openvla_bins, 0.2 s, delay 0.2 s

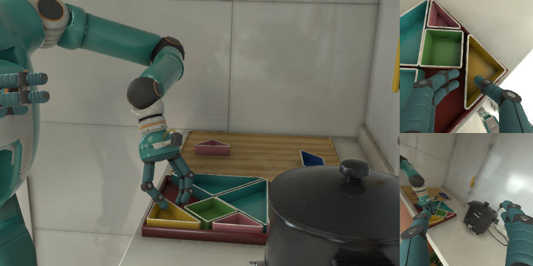R -237 -46 694, 87 -7 48, 47 -14 -87, 126, tips 0 -75 146, 12 74 147, -12 74 147. L -57 140 1068, 26 96 -8, -80 17 -58, 26, tips 0 23 145, 12 -21 146, -12 -21 146. Base. Camera 521, 1 -95 -32

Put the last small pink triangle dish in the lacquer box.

128 128 128 128 128 128 255 128 128 128 128 128 128 128 128 128 135 111 151 133 109 125 54 128 128 128 128 128 128 128 128 128 128 128 128
